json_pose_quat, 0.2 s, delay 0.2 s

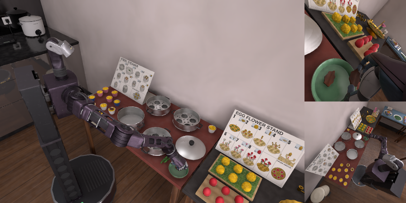R 457 -592 68, 0 -1 -100, 50 -87 0, 24, tips 14 14 91, 14 64 92, 5 37 57, -8 34 51, -18 34 47. Base. Camera -71 -1013 1044, 47 64 -61, 83 -56 4
{"arm": {"position": [0.457, -0.592, 0.068], "rotation": [0.003, 0.966, 0.258, -0.001], "gripper": 0.024, "thumb": [0.014, 0.014, 0.091], "index": [0.014, 0.064, 0.092], "middle": [0.005, 0.037, 0.057], "ring": [-0.008, 0.034, 0.051], "little": [-0.018, 0.034, 0.047]}, "base": [0.000, 0.000, 0.000]}

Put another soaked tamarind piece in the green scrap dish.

{"arm": {"position": [0.455, -0.593, 0.019], "gripper": 0.021, "thumb": [0.013, 0.015, 0.091], "index": [0.014, 0.061, 0.091], "middle": [0.005, 0.037, 0.058], "little": [-0.017, 0.034, 0.047]}}
